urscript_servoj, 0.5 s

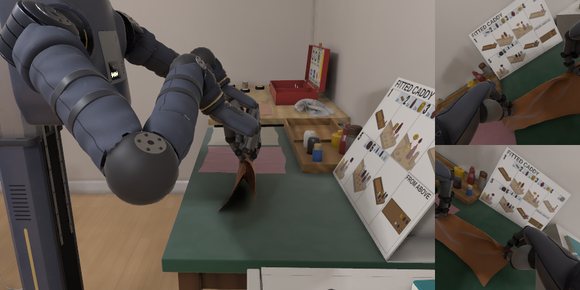R joints 52 39 -68 138 30 -98 82, 410 -85 874, -1 12 -99, 100 0 -1, 0, tips 17 51 121, 17 65 124, 6 45 62, -10 43 56, -22 42 51. L joints 48 40 -64 138 28 -99 80, 415 93 876, 2 -12 -99, -100 -1 -2, 0, tips 13 -44 125, 22 -47 124, 6 -56 127, -10 -43 56, -22 -42 51. Torso joints 637. Base. Camera 416 -883 1150, -7 95 -29, 100 6 -3
servoj([0.9012, 0.6888, -1.1820, 2.4086, 0.5279, -1.7179, 1.4389]) # right
rq_move(255) # right
set_thumb([0.017, 0.051, 0.121]) # right
set_index([0.017, 0.065, 0.124]) # right
set_middle([0.006, 0.045, 0.062]) # right
set_ring([-0.010, 0.043, 0.056]) # right
set_little([-0.022, 0.042, 0.051]) # right
servoj([0.8380, 0.6947, -1.1167, 2.4157, 0.4822, -1.7243, 1.3906]) # left
rq_move(255) # left
set_thumb([0.013, -0.044, 0.125]) # left
set_index([0.022, -0.047, 0.124]) # left
set_middle([0.006, -0.056, 0.127]) # left
set_ring([-0.010, -0.043, 0.056]) # left
set_little([-0.022, -0.042, 0.051]) # left
set_torso([0.637])
set_base([0.000, 0.000, 0.0000])

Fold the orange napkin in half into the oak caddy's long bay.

servoj([1.0158, 0.6525, -1.0931, 2.4361, 0.6950, -1.8306, 1.4497]) # right
set_thumb([0.019, 0.069, 0.112]) # right
set_index([0.020, 0.043, 0.116]) # right
set_middle([0.006, 0.046, 0.062]) # right
set_ring([-0.010, 0.044, 0.056]) # right
set_little([-0.021, 0.041, 0.052]) # right
servoj([0.9570, 0.6582, -1.0333, 2.4453, 0.6477, -1.8435, 1.4011]) # left
set_thumb([0.018, -0.069, 0.115]) # left
set_index([0.020, -0.037, 0.120]) # left
set_middle([0.005, -0.042, 0.120]) # left
set_little([-0.021, -0.041, 0.051]) # left
set_base([0.000, 0.000, 0.0004])
